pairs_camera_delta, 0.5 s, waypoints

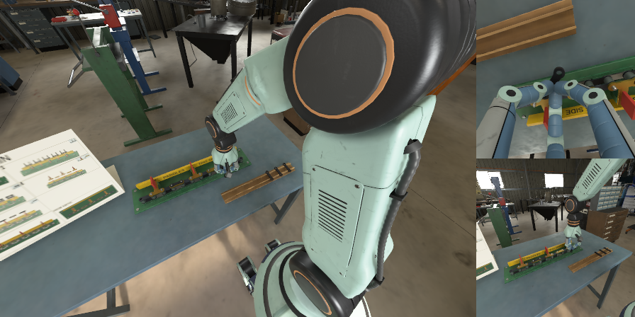R -50 44 652, -2 56 83, -95 -27 16, 0, tips 0 -11 146, 6 3 146, -6 3 146. Base. Head -28 52. Camera 643, 0 -62 -79

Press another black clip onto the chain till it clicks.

position x=-115 y=-9 z=-6 rotation rx=+1.2 ry=+19.0 rz=+33.0 grip=-1 thumb thumb_x=+0 thumb_y=+6 thumb_z=-3 index index_x=-8 index_y=-4 index_z=-5 middle middle_x=+8 middle_y=-5 middle_z=-5
